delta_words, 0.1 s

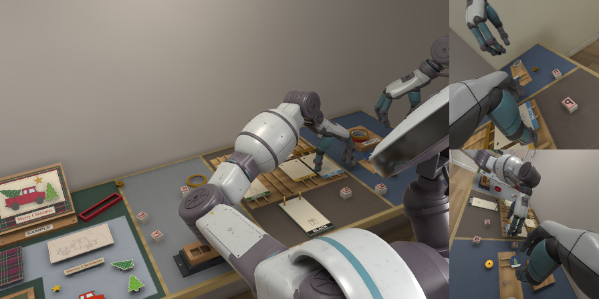R 515 658 1241, 0 100 0, -99 0 16, 39, tips 22 28 153, 33 88 154, 9 88 154. L 306 765 1183, -1 100 -1, -91 -1 -42, 90, tips 22 -3 153, 33 -114 155, 9 -113 155. Base. Camera 819, -3 51 86, 100 5 0

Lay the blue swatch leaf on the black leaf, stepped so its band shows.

R left 1 open 1t500500500i500500500m500500500 L right 1 down 13 away 4 cw 1 open 1t500500500i500500500m500500500 B500500500
